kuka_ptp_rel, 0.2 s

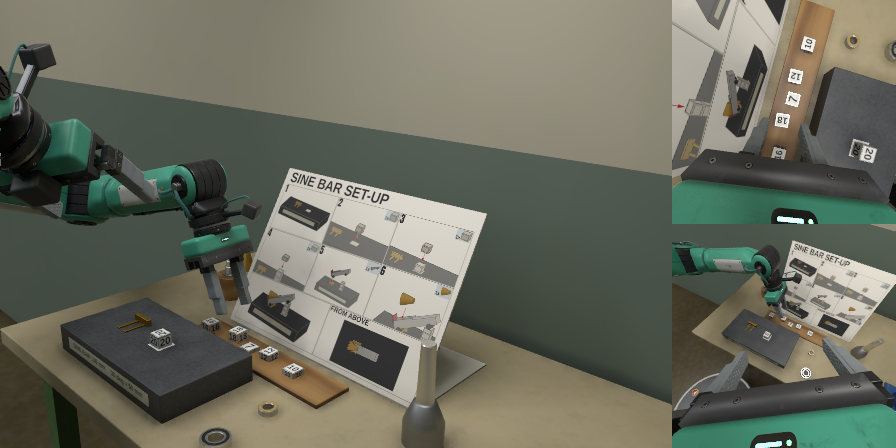R joints 68 40 -36 138 -101 86 13, 449 -78 1148, 43 64 -63, 90 -38 23, 110. L joints 59 43 -57 106 -111 85 3, 613 173 895, 22 -27 -94, -77 -64 0, 44. Torso joints 588. Base. Camera 555 -829 1343, 22 93 -30, 98 -22 2

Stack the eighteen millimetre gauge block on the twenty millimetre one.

L: PTP_REL {A1 -1.18, A2 -0.53, A3 -1.05, A4 -0.99, A5 -1.60, A6 -1.43, A7 -0.98}
